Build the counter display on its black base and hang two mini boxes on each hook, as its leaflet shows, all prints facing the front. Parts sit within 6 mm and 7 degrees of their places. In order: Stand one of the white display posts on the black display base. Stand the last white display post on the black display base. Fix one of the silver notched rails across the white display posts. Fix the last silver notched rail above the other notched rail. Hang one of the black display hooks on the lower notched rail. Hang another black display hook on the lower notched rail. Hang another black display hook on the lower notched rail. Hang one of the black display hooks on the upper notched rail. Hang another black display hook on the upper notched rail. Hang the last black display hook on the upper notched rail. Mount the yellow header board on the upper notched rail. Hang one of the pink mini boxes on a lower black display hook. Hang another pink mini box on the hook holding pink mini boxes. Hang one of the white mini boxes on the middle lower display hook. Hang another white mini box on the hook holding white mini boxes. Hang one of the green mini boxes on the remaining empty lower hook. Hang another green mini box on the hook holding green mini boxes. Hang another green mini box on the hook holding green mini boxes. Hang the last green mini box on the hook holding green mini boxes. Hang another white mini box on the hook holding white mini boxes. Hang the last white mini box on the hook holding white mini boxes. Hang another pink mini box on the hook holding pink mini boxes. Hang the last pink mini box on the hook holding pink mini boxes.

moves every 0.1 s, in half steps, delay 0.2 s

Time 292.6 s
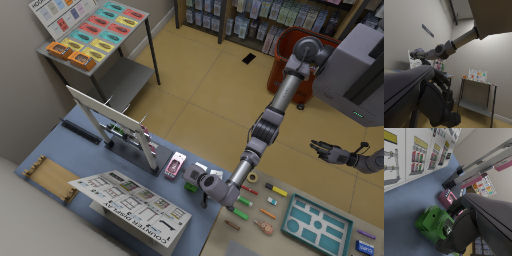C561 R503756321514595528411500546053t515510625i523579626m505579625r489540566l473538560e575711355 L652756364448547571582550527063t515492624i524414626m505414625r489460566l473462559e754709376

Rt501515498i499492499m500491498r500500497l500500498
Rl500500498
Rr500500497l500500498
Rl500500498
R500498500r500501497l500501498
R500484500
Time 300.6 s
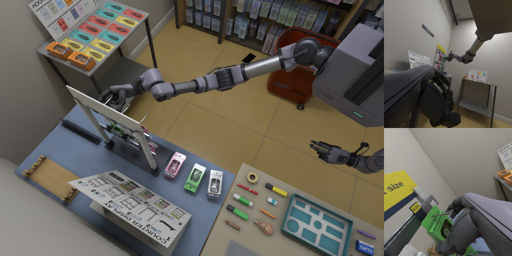C561 R415696376453532418413499550063t515508624i524585625m505586625r489541564l473538559e537705421 L652756364448547571582550527063t515492624i524414626m505414625r489460566l473462559e754709376

R512500516510500494500m500501500
R518502512518502492500
R528508507526506488500
R536512499530506485500
R542518489530506483500
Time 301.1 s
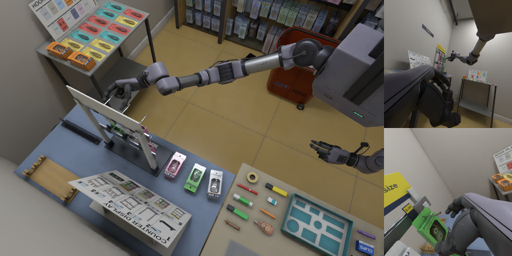C561 R420697383453541422414499551066t515506624i524587625m505587625r489540566l473538560e539706431 L652756364448547571582550527063t515492624i524414626m505414625r489460566l473462559e754709375

R550524479532504483500
R555526471534504483500
R561528465534504481500
R565528459534504481500
R569530457534502481500
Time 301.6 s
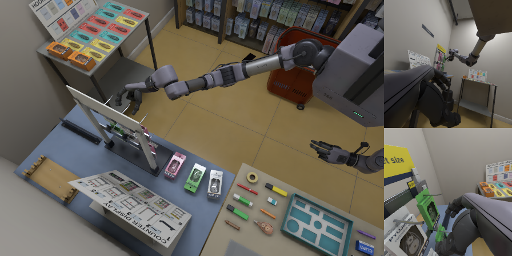C561 R433704381457568440417496555066t515506624i524587625m505587625r489540566l473538560e541710428 L652756364448547571582550527063t515492624i524414626m505414625r489460566l473462559e754709376

R573530457532502481500
R575528455532502479500
R577530451534500479500
R575528449534500479500
R573528447532500477500
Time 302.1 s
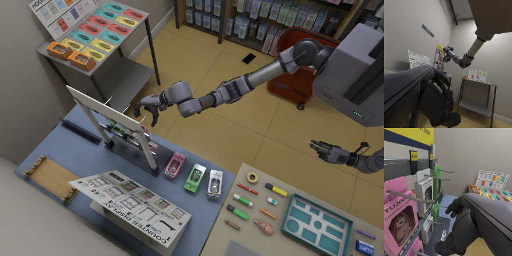C561 R453712371469589466418493556066t515506624i524587625m505587625r489540566l473538560e546718409 L652756364448547571582550527063t515492624i524414626m505414625r489460566l473462559e754709376

R569530445532498477500
R567534443532498477500
R563536445530498477500
R557538449528498477500
R545532459524498484500
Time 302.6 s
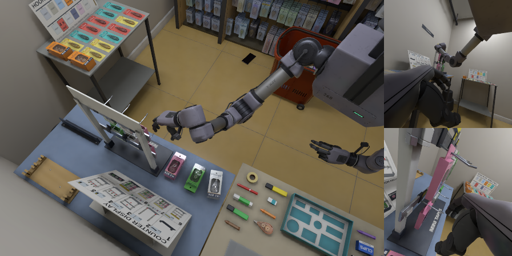C561 R473721358487599493416493554066t515506624i524587625m505587625r489540566l473538560e556720385 L652756364448547571582550527063t515492624i524414626m505414625r489460566l473462559e754709376

R531526471516498488500
R518516482510498492500
R508506492
R502500498
hold
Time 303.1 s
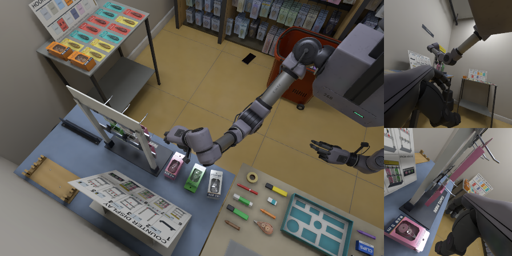C561 R484728349501599512414495551066t515506624i524587625m505587625r489540566l473538560e563719373 L652756364448547571582550527063t515492624i524414626m505414625r489460566l473462559e754709376

hold
B502504500
B509515500
B516527500
B520534500
B519531500
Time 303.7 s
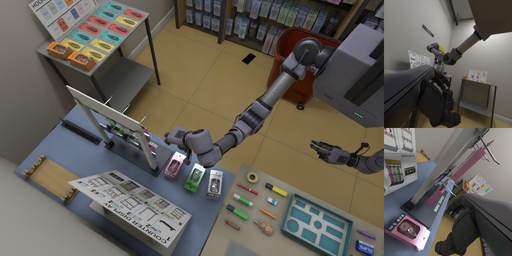C561 R485728347502599513414495551066t515506624i524587625m505587625r489540566l473538560e564719370 L652756362448546572582550527063t515492624i524414626m505414625r489460566l473462559e755709373

B513521500
hold
hold
hold
hold
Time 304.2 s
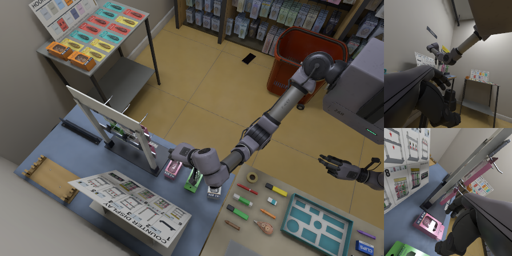C561 R489728330502599512414495551066t515506624i524587625m505587625r489540566l473538560e568719355 L657756345448547571582550527063t515492624i524414626m505414625r489460566l473462559e759709358

hold
hold
hold
hold
hold
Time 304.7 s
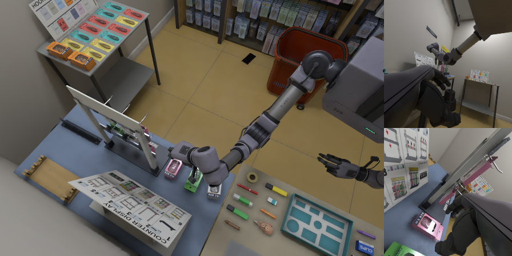C561 R489728332502599512414495551066t515506624i524587625m505587625r489540566l473538560e568719356 L657756347448547571582550527063t515492624i524414626m505414625r489460566l473462559e759709359

R510514490506500496500
R520530480514498490500
R531548467522496484500
R539562459526494482500
R541570461528494481500
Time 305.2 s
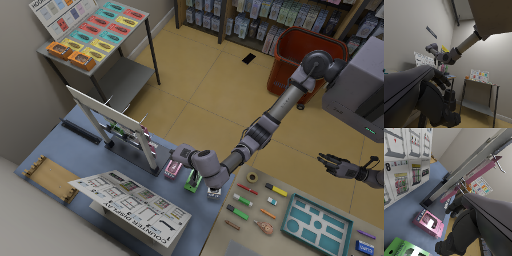C561 R491731330505598517414496551066t515506624i524587625m505587625r489540566l473538560e570718353 L657756347448547571582550527063t515492624i524414626m505414625r489460566l473462559e759709359

R539572467528494481500
R528562477524492484500
R516554488518492488500
R506544496
R502540498
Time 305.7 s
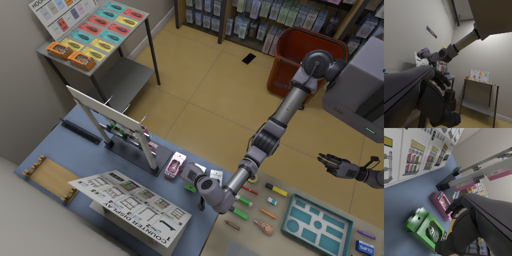C561 R502749322520589542410499544066t515506624i524587625m505587625r489540566l473538560e574714345 L657756347448547571582550527063t515492624i524414626m505414625r489460566l473462559e759709359

R500536500
R498532500
R498520500
R500506500500500500500
hold
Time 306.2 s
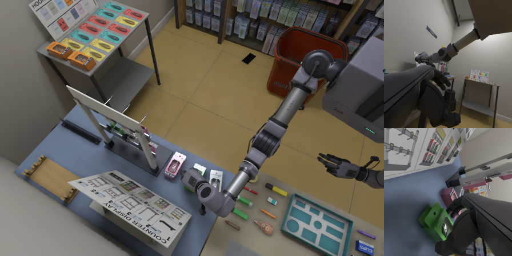C561 R503760321521587545410500543066t515506624i524587625m505587625r489540566l473538560e575713344 L657756347448547571582550527063t515492624i524414626m505414625r489460566l473462559e759709359

Rt500502500i500498500m500498500
Rt500506500i500495500m500495500
hold
Rt500505500i500495500m500495500
Rt500504500i500495500m500495500
Rt500504500i500495500m500495500
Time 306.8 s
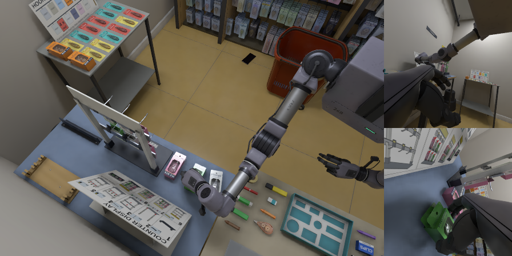C561 R503760321521587545410500543058t515511624i524583625m505583625r489540566l473538560e575713344 L657756347448547571582550527063t515492624i524414626m505414625r489460566l473462559e759709359

Rt500502500i500499500m500499500
Rt501508500i500498500m500498500r500500499l500500499
Rt501514499i500495500m500496499r500500497l500500497
Rt501515498i500494499m500494498
Rt501515498i499492499m500492498r500500497l500500497
Ri499491499m500491498r500500497l500500498
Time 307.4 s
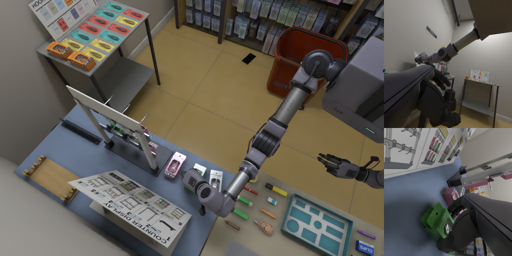C561 R503760321521587545410500543052t515513625i524580626m505580626r489540565l473538558e575713344 L657756347448547571582550527063t515492624i524414626m505414625r489460566l473462559e759709359

Rl500500498
Rm500492499r500500497l500500498
hold
R500498500t501515498r500501497l500501498
R500484500
R500470500
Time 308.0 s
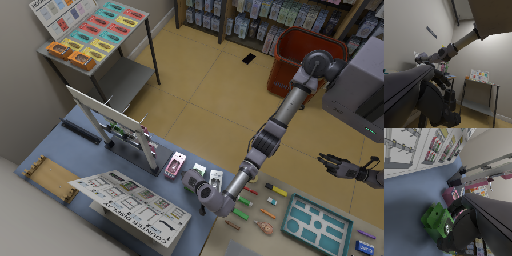C561 R503760321521587545410500543051t515514624i523579625m505580625r489540559l473538554e575713344 L657756347448547571582550527063t515492624i524414626m505414625r489460566l473462559e759709359

R498466500r500501498l500501498
R498466502498502500500
R494466510492504504500
R486466520486504506500
R475472538480506508500
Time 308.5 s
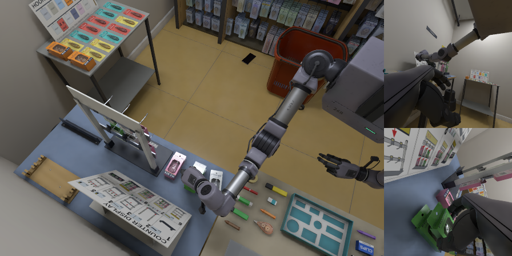C561 R502752321521588543410500544051t515514624i523579625m505580625r488542556l472539551e574714344 L657756347448547571582550527063t515492624i524414626m505414625r489460566l473462559e759709359

R461476559474508512500
R451488579470508517500
R444498591470508517500
R440504597470506517500
R440506595470506519500
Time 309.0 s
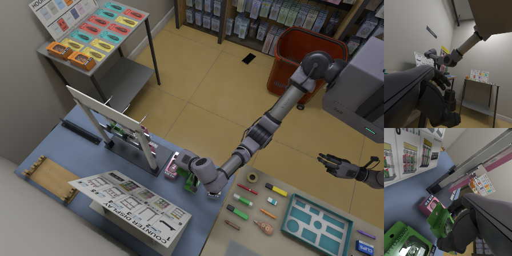C561 R492747336512597521413500549051t515514624i523579625m505580625r488542556l472539551e572722357 L657756347448547571582550527063t515492624i524414626m505414625r489460566l473462559e759709359

R440508593472504519500
R438510591472504519500
R430508589470502519500
R424502585470502519500
R421496580470500519500
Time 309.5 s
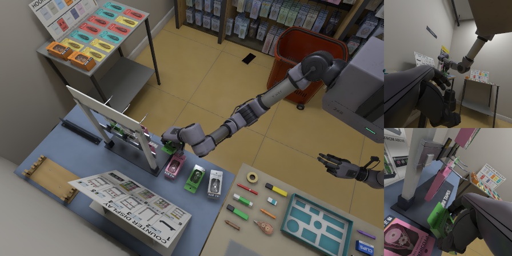C561 R474749360496600493415500553051t515514624i523579625m505580625r488542556l472539551e564729388 L657756347448547571582550527063t515492624i524414626m505414625r489460566l473462559e759709358

R419492576468500519500
R419488574466500519500
R417482574466498519500
R421480574466498521500
R429478569466498521500
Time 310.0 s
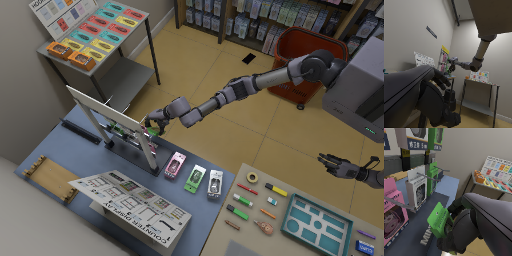C561 R452747380480592465415502552051t515514624i523579625m505580625r488542556l472539551e556720419 L657756347448547571582550527063t515492624i524414626m505414625r489460566l473462559e759709358

R439478561466498521500
R447478555466500521500
R455482543466500521500
R463486531468500521500
R470490515470500521500
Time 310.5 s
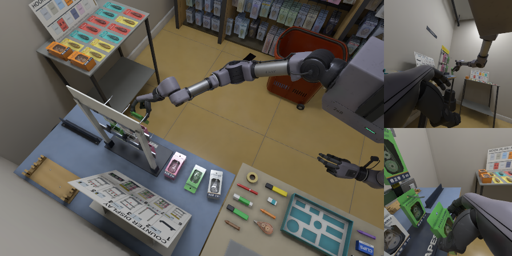C561 R435740395467571438413502549051t515514624i523579625m505580625r488542556l472539551e553708434 L657756347448547571582550527063t515492624i524414626m505414625r489460566l473462559e759709359

R476494498474500518500
R482498488482502512500
R488500482492502506500
R488502480
R488500480500500502500
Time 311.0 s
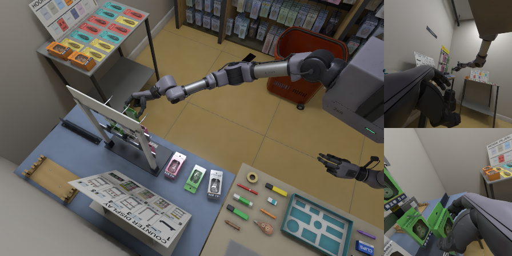C561 R427737396458550424413500549051t515514624i523579625m505580625r488542556l472539551e551708431 L657756347448547571582550527063t515492624i524414626m505414625r489460566l473462559e759709359

R492500484
R496502492
hold
hold
hold
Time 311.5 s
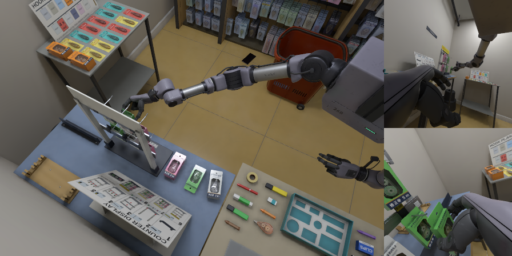C561 R425737392457549424413499549051t515514624i523579625m505580625r488542556l472539551e549709425 L657756347448547571582550527063t515492624i524414626m505414625r489460566l473462559e759709359

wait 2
R492496484500502498500
R483494472502502496500
R483496472
R490498482502500498500
R494500490
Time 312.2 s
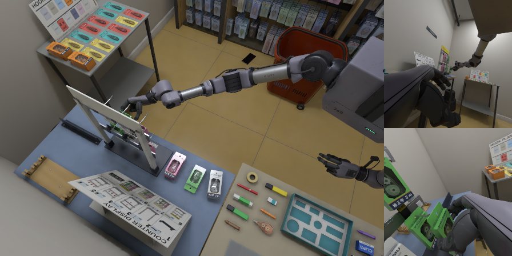C561 R423736388457550425413501550051t515514624i523579625m505580625r488542556l472539551e548709421 L657756347448547571582550527063t515492624i524414626m505414625r489460566l473462559e759709359

R494500490
R492500486500502500500
R492504486
R492506486
R492504484
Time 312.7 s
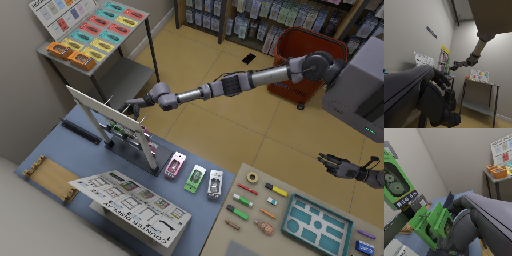C561 R421737385457551425413501550051t515514624i523579625m505580625r488542556l472539551e545708415 L657756347448547571582550527063t515492624i524414626m505414625r489460566l473462559e759709359

R488502480
R488500478
R488500478
R490500482
R494500488
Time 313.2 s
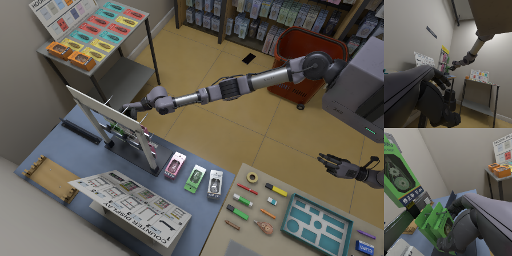C561 R418737380457551425413501550051t515514624i523579625m505580625r488542556l472539551e542706407 L657756347448547571582550527063t515492624i524414626m505414625r489460566l473462559e759709359

hold
hold
hold
hold
hold
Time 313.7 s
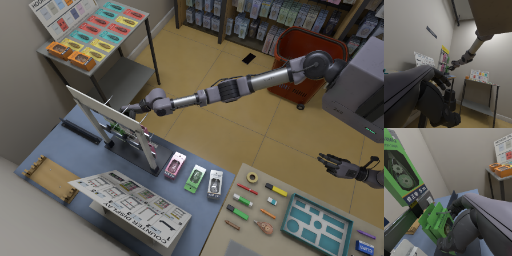C561 R417737377457551425413501550051t515514624i523579625m505580625r488542556l472539551e541703403 L657756347448547571582550527063t515492624i524414626m505414625r489460566l473462559e759709359

Rt500508499i500496500m500496499
Rt499500500i500499500m500499500
Rt500499500i500501500m500501500
hold
Rt501500500i500501500m500501500
Ri500501500m500501500
Rt500496500i501505500m500505500r500500501
Rt500495500r500499505l500499504
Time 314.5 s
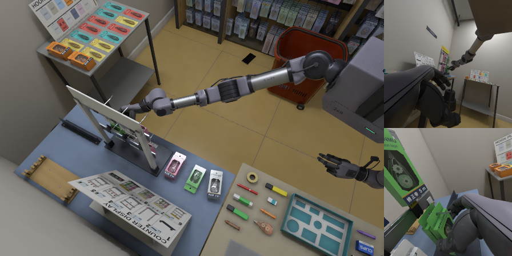C561 R417737378457551425413501550055t515512624i524581625m505581626r488542556l472539551e541703403 L657756347448547571582550527063t515492624i524414626m505414625r489460566l473462559e759709359

Rt500496500r500499505l500498506
Rt500499500i500501500r500499505l500499506
R504500510r500499505l500500504
R515500528r500499505l500500503
R523500538t500499500i500501500m500501500
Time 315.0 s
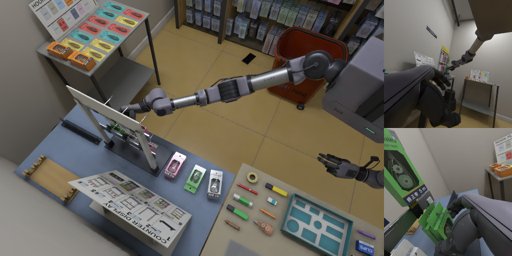C561 R417737378457551425413501550064t515507624i524586625m505586626r489541561l473538556e541703403 L657756347448547571582550527063t515492624i524414626m505414625r489460566l473462559e759709359

R523500534
R516500524504498496500i500501500m500501500
R516502516510498492500
R524506510516500490500
R538512497520502486500
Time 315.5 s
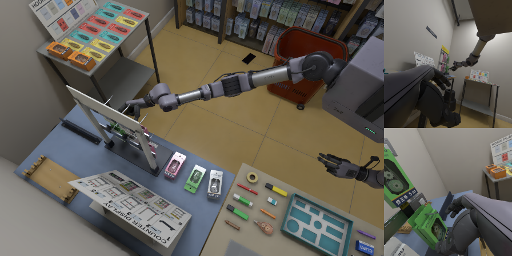C561 R422737385458553426413501550065t515507624i524587625m505587626r489540566l473538559e545708415 L657756347448547571582550527063t515492624i524414626m505414625r489460566l473462559e759709359

R554518481524502484500
R567524463526502482500
R575528449526502482500
R581528442526502484500
R583526438524500486500
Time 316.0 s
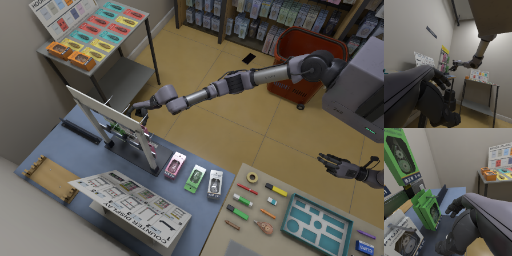C561 R434742383465571439415503552065t515507624i524587625m505587625r489540566l473538559e551714422 L657756347448547571582550527063t515492624i524414626m505414625r489460566l473462559e759709359

R583522436520500488500
R583518436520500488500
R583516434520500488500
R581510430518498490500
R577504427518496490500
